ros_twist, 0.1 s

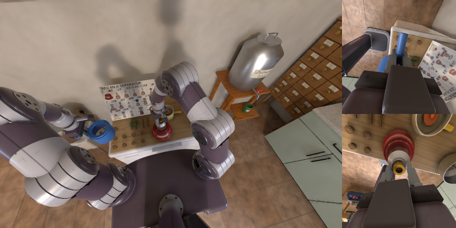R 401 -26 217, 0 0 -100, 45 -89 0, 42. L 351 390 288, 0 0 -100, 100 1 0, 18. Base. Camera 10 -13 893, 52 -12 -84, -22 -98 0

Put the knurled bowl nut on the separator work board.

right_twist: {linear: {x: 0.004, y: 0.000, z: 0.001}, angular: {x: -0.01, y: 0.00, z: -0.02}}
right_gripper: {position: 0.042}
left_twist: {linear: {x: 0.000, y: 0.000, z: 0.000}, angular: {x: 0.00, y: 0.00, z: 0.00}}
left_gripper: {position: 0.000}
cmd_vel: {linear: {x: 0.000, y: 0.000}, angular: {z: 0.00}}
